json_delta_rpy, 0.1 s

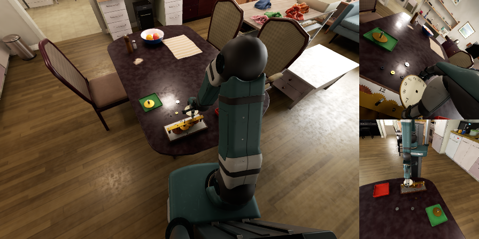R 530 52 151, 2 0 -100, 100 8 2, 81, tips 16 0 125, 24 96 125, 6 97 125. Base. Camera 10 168 863, 54 -4 -84, -8 -100 0

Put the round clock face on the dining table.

{"arm": {"position": {"x": 13.7, "y": -13.8, "z": -6.8}, "rotation": {"roll": 0.1, "pitch": 0.1, "yaw": -1.5}, "grip": 0.69}}
